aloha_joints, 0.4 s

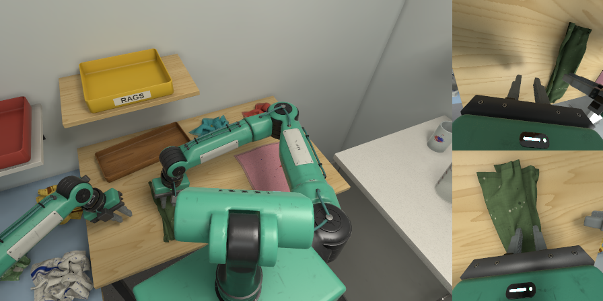R joints 89 29 -93 115 85 -74 -84, 487 -11 43, 4 21 -98, 15 97 21, 24. L joints 82 49 -85 114 98 -71 53, 512 134 55, -6 -40 -92, -14 -90 40, 27. Torso joints 621. Base. Camera -78 112 921, 57 -36 -74, -53 -85 1
[1.430, 0.864, -1.486, 1.995, 1.714, -1.246, 0.931, 0.25, 1.545, 0.499, -1.631, 2.005, 1.484, -1.299, -1.474, 0.22, 0.621, 0.000, 0.000, 0.000]

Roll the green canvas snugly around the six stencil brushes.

[1.474, 0.761, -1.518, 1.997, 1.647, -1.316, 1.058, 0.25, 1.535, 0.710, -1.560, 2.126, 1.529, -1.239, -1.563, 0.22, 0.621, 0.000, 0.000, 0.000]
